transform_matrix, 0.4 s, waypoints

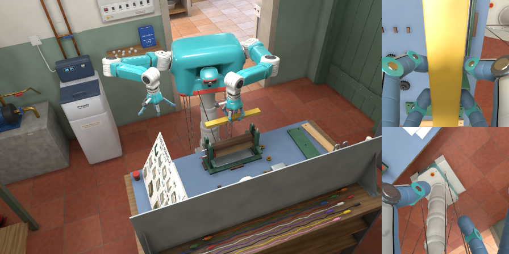R 401 -324 355, -1 -2 -100, -98 -20 1, 45, tips 0 -29 123, 93 0 112, 0 29 123, -93 0 111. L 527 51 348, 0 0 -100, -55 -84 0, 41, tips 0 27 121, 27 0 122, 0 -27 122, -28 0 122. Base. Camera 1588 -208 1292, -74 3 -67, 12 99 -8
right matrix: 0.199 -0.980 -0.010 0.401 -0.980 -0.199 -0.019 -0.324 0.017 0.014 -1.000 0.355; gripper: 0.045; thumb: 0.000 -0.029 0.123; index: 0.093 0.000 0.112; middle: 0.000 0.029 0.123; ring: -0.093 0.000 0.111
left matrix: 0.837 -0.546 0.004 0.527 -0.546 -0.837 -0.002 0.051 0.004 0.000 -1.000 0.348; gripper: 0.041; thumb: 0.000 0.027 0.121; index: 0.027 0.000 0.122; middle: 0.000 -0.027 0.122; ring: -0.028 0.000 0.122
base: 0.000 0.000 0.000

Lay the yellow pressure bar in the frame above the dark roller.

right matrix: 0.209 -0.978 -0.008 0.403 -0.978 -0.209 -0.018 -0.321 0.016 0.012 -1.000 0.354; index: 0.097 0.000 0.108; ring: -0.097 0.000 0.108
left matrix: 0.838 -0.545 0.004 0.514 -0.545 -0.838 -0.003 0.056 0.005 0.000 -1.000 0.301; gripper: 0.025; thumb: 0.000 -0.001 0.106; index: -0.014 -0.002 0.091; middle: -0.001 0.014 0.091; ring: 0.014 -0.002 0.092
base: 0.002 0.000 -0.002
